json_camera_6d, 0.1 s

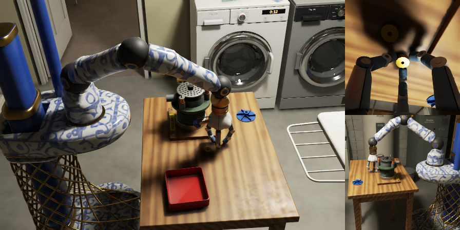R 176 103 1445, 5 79 61, 19 -61 77, 29, tips 0 -22 147, 19 11 146, -20 13 147. Base. Camera 1784, -4 -79 -61
{"arm": {"position": [0.176, 0.103, 1.445], "rotation": [-0.979, -0.078, 0.186, 0.195, -0.606, 0.771], "gripper": 0.029, "thumb": [0.000, -0.022, 0.147], "index": [0.019, 0.011, 0.146], "middle": [-0.020, 0.013, 0.147]}, "base": [0.000, 0.000, 0.000]}

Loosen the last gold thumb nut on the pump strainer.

{"arm": {"position": [0.175, 0.091, 1.436], "rotation": [-0.977, -0.086, 0.196, 0.208, -0.605, 0.769], "gripper": 0.044, "thumb": [0.000, -0.030, 0.147], "index": [0.026, 0.015, 0.147], "middle": [-0.027, 0.016, 0.147]}, "base": [0.000, 0.000, 0.000]}
